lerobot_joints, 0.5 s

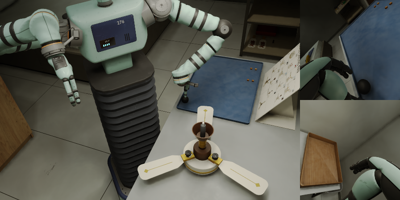R joints 98 78 -65 107 117 -100 84, 470 -239 1411, 0 0 -100, 100 0 0, 81, tips 13 -10 103, 18 89 104, 3 90 105. L joints 40 63 -101 124 91 -98 -105, 119 317 908, 3 -1 -100, 82 -57 3, 58, tips 13 -4 105, 18 -74 106, 3 -74 105. Torso joints 446. Base. Camera 1168 -222 1938, -71 22 -67, 38 92 -10
{"right_j1.pos": 98.3, "right_j2.pos": 78.0, "right_j3.pos": -64.7, "right_j4.pos": 107.3, "right_j5.pos": 116.9, "right_j6.pos": -100.4, "right_j7.pos": 84.2, "right_grip.pos": 100, "right_thumb_x.pos": 12.6, "right_thumb_y.pos": -10.4, "right_thumb_z.pos": 103.3, "right_index_x.pos": 17.8, "right_index_y.pos": 89.0, "right_index_z.pos": 104.3, "right_middle_x.pos": 3.4, "right_middle_y.pos": 89.6, "right_middle_z.pos": 105.3, "left_j1.pos": 40.2, "left_j2.pos": 63.4, "left_j3.pos": -101.2, "left_j4.pos": 123.8, "left_j5.pos": 90.9, "left_j6.pos": -98.1, "left_j7.pos": -105.4, "left_grip.pos": 72, "left_thumb_x.pos": 12.8, "left_thumb_y.pos": -3.7, "left_thumb_z.pos": 104.6, "left_index_x.pos": 17.9, "left_index_y.pos": -74.2, "left_index_z.pos": 105.6, "left_middle_x.pos": 3.2, "left_middle_y.pos": -74.1, "left_middle_z.pos": 105.2, "t1.pos": 446.1, "forward.pos": 0.0, "left.pos": 0.0, "turn_left.pos": 0.0}

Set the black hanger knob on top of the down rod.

{"right_j1.pos": 98.3, "right_j2.pos": 78.0, "right_j3.pos": -64.7, "right_j4.pos": 107.2, "right_j5.pos": 116.9, "right_j6.pos": -100.4, "right_j7.pos": 84.1, "right_grip.pos": 100, "right_thumb_x.pos": 12.6, "right_thumb_y.pos": -10.3, "right_thumb_z.pos": 103.3, "right_index_x.pos": 17.8, "right_index_y.pos": 89.0, "right_index_z.pos": 104.3, "right_middle_x.pos": 3.4, "right_middle_y.pos": 89.6, "right_middle_z.pos": 105.3, "left_j1.pos": 34.1, "left_j2.pos": 58.9, "left_j3.pos": -103.0, "left_j4.pos": 116.5, "left_j5.pos": 84.0, "left_j6.pos": -95.0, "left_j7.pos": -109.0, "left_grip.pos": 72, "left_thumb_x.pos": 12.8, "left_thumb_y.pos": -3.7, "left_thumb_z.pos": 104.6, "left_index_x.pos": 17.9, "left_index_y.pos": -74.2, "left_index_z.pos": 105.5, "left_middle_x.pos": 3.2, "left_middle_y.pos": -73.8, "left_middle_z.pos": 105.2, "t1.pos": 446.1, "forward.pos": 0.1, "left.pos": -0.1, "turn_left.pos": 0.0}
